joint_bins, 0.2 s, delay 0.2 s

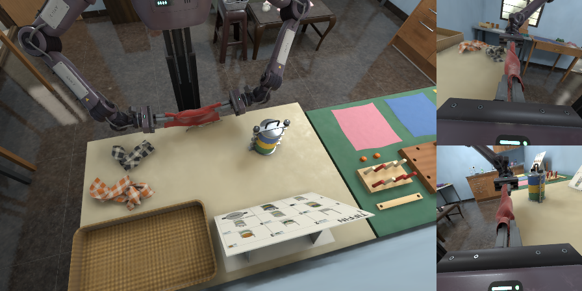R joints 22 59 -71 90 -24 50 23, 337 -108 122, 1 99 -16, 99 -2 -10, 3. L joints 23 59 -72 90 -25 50 24, 338 100 127, -1 -99 -16, -99 -1 11, 5. Torso joints 846. Base. Camera 935 -48 844, -49 13 -86, 24 97 1

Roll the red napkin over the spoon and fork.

136 130 119 128 133 129 90 0 135 127 119 127 133 127 91 16 128 128 128 128
